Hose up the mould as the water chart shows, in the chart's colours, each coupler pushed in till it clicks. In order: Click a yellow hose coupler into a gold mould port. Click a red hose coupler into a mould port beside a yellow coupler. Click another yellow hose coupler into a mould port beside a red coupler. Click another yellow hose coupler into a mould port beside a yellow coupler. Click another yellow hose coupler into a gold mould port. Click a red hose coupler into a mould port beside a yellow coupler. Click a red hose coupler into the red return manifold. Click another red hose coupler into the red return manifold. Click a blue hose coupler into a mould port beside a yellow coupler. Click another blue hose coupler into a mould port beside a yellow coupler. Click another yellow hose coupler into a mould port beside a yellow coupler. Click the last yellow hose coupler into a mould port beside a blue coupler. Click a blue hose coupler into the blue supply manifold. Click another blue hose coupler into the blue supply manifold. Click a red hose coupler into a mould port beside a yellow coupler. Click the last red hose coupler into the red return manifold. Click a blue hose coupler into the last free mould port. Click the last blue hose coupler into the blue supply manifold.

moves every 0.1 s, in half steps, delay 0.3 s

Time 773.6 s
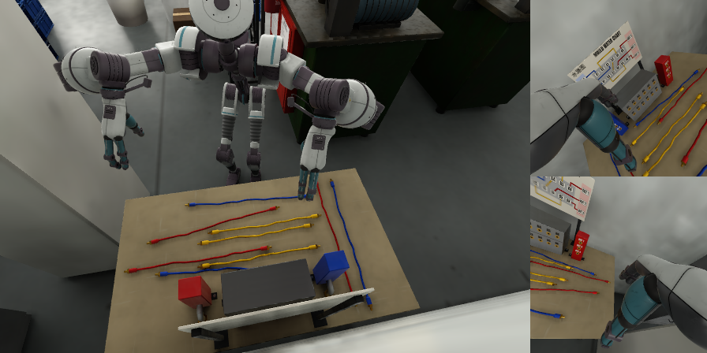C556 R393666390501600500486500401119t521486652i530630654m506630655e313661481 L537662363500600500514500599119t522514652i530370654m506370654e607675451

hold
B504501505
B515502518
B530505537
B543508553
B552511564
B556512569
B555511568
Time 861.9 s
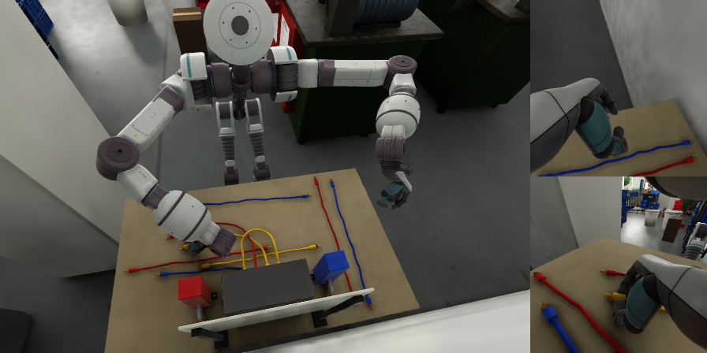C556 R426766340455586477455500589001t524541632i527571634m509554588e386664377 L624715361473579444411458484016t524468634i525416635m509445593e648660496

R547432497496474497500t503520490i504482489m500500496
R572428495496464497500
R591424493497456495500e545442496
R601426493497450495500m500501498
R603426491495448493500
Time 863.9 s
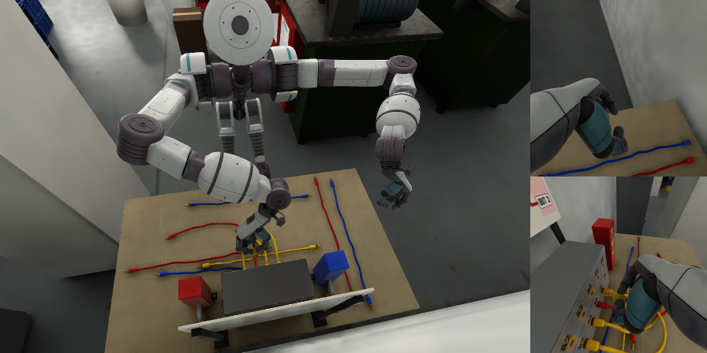C556 R498730322519587455402517491001t524541633i527571635m509555579e414639375 L624715361473579444411458483016t524468634i525416635m509445593e648660496

hold
hold
R501496494496500499500
R502492488492500499500
R502492488
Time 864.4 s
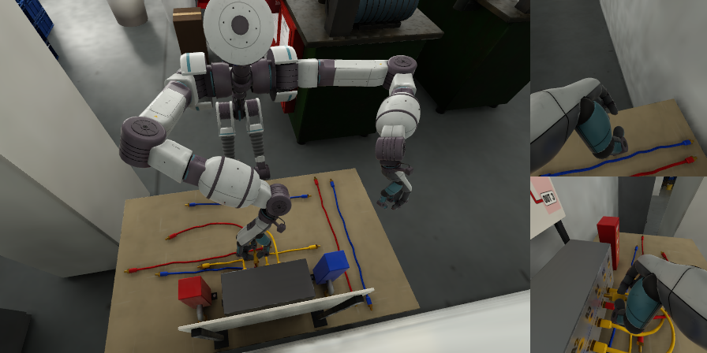C556 R498731318519587455402517491001t524541633i527571635m509555579e415640375 L624715361473579444411458484016t524468634i525416635m509445593e648660496

R502498490
R501502492
R499506494
R497506495
R496506497
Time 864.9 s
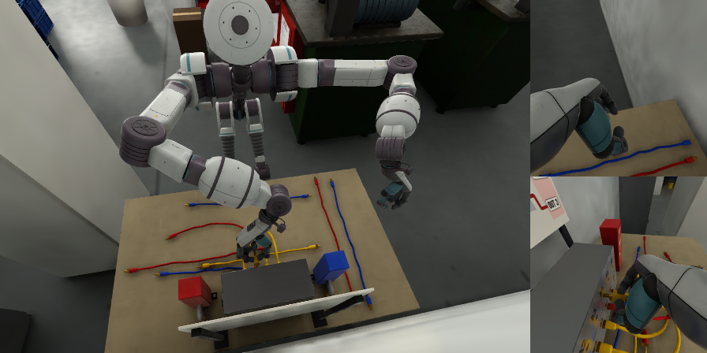C556 R498730316520585452402517490001t524541633i527571635m509555579e415640375 L624715361473579444411458484016t524468634i525416635m509445593e648660496

R500502498
R503498496
R503496494
R501498494
R501498494
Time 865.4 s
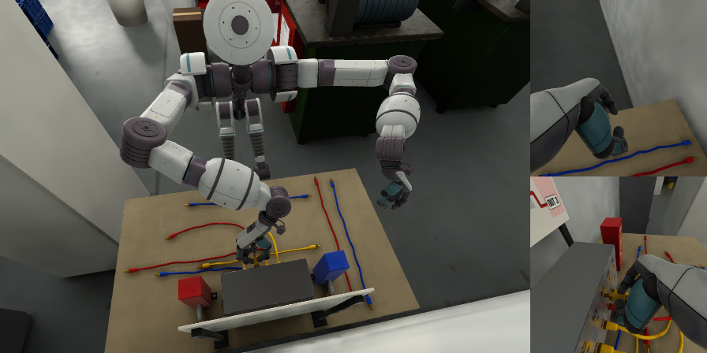C556 R498731315520585452402517490001t524541633i527571635m509555579e415641375 L624715361473579444411458484016t524468634i525416635m509445593e648660496

hold
hold
hold
R501500492
R503500484
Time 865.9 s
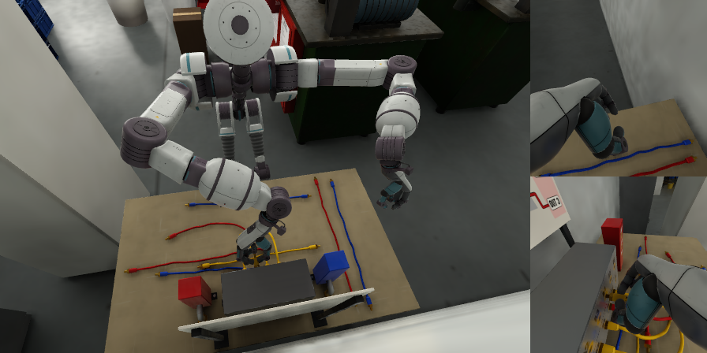C556 R498730314520585452402517490001t523541633i527571635m509555579e416641375 L624715361473579444411458484016t524468634i525416635m509445593e648660496

R504500480e510498500
R506500481
R506496479
R508496477
R508500479
R506502481
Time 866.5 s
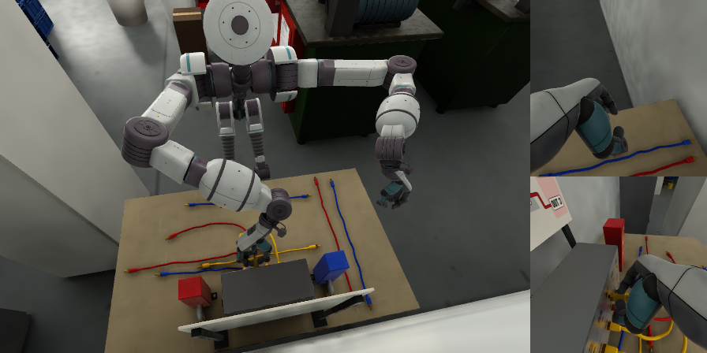C556 R499730312520585452402517490001t522542633i527571635m509555579e417641375 L624715362473579444411458484016t524468634i525416635m509445593e648661496

R503506482
R501508486
hold
R499504485
R501502486
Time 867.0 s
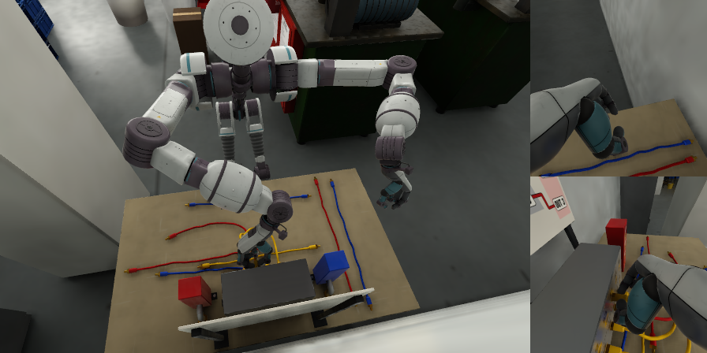C556 R499730311520585452402517490001t520542632i527571636m509555579e417641375 L624715362473579444411458484016t524468634i525416635m509445593e648661496

R502498488
R501500492
R501500496
R500502502
R499502504
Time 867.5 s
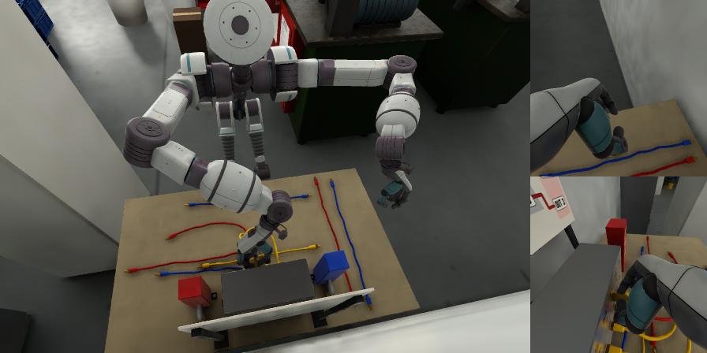C556 R499730311520585451402517490001t520542632i527571636m509555579e417641375 L624715362473579444411458484016t524468634i525416635m509445593e648661496

R499500504
R499500504
hold
hold
Rt502510496i502490495
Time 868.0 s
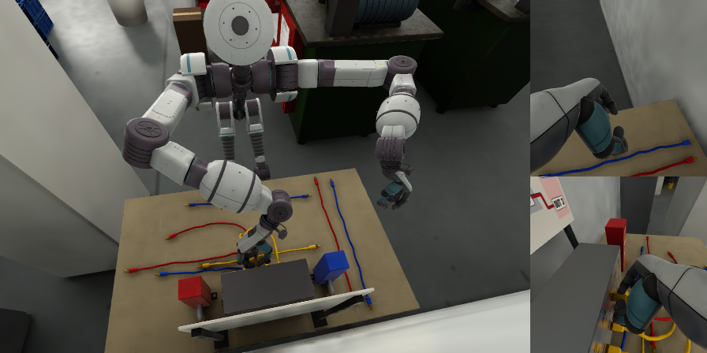C556 R499730311520585452402517490001t522542633i527571636m509555579e417641375 L624715361473579444411458484016t524468634i525416635m509445593e648661496

Rt499500500i500499500
Rt500499500i500501500
hold
Rt501500499i500501499
Rt500499499
Rt500495500i499505500m500500501
Rt501491502i498511500m500499507
Rt502492501i499511500m500498509
Rt502497500i499506499m500499509
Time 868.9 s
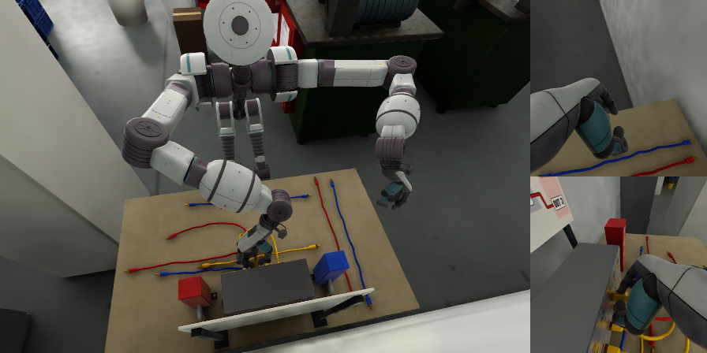C556 R499730311520585452402517490005t522539633i527573636m509555579e417641375 L624715361473579444411458484016t524468634i525416635m509445593e648661496

Rt501501499m500501507
hold
Rm500501503
hold
hold
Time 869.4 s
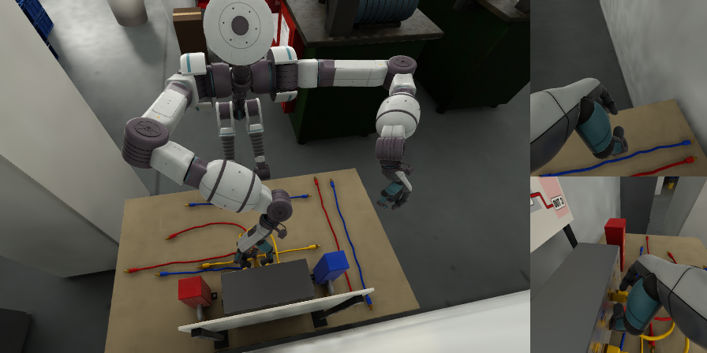C556 R499730312520585452402517490017t524532633i525584635m509553590e417641375 L624715361473579444411458484016t524468634i525416635m509445593e648661496

hold
R500498502
R497492504
R495482513
R494470523
R484460540500502500500
R472458554500506502500
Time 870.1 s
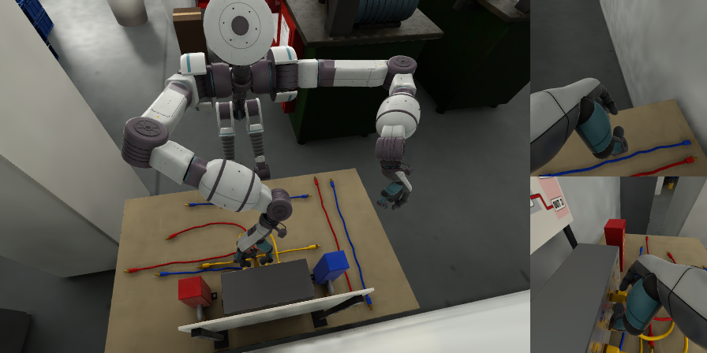C556 R499730312520585452402517490016t524533633i525584635m509554593e416641375 L624715361473579444411458484016t524468634i525416635m509445593e648661496

R451468564500514502500e464466516
R430484566502524502500
R407500560501534504500
R389516546503542507500
R378522530503548507500e443510510
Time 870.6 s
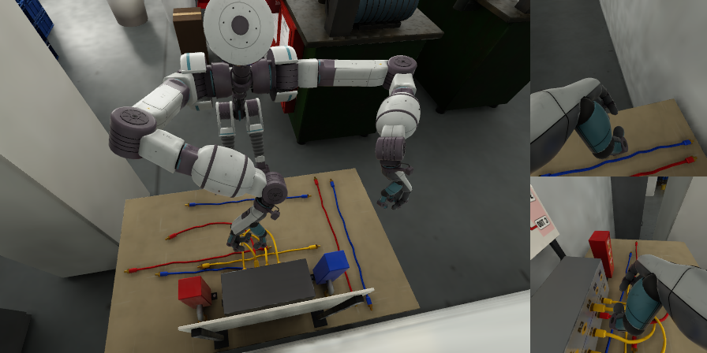C556 R491721324516585450402517496016t524533633i525584635m509554593e410634378 L624715361473579444411458484016t524468634i525416635m509445593e648660496

R373524517503552507500e443514510
R369520506505554507500e441518511
R366516497505556507500e439520513
R365516493505556507500e441524513
R366516489505556507500e440524515
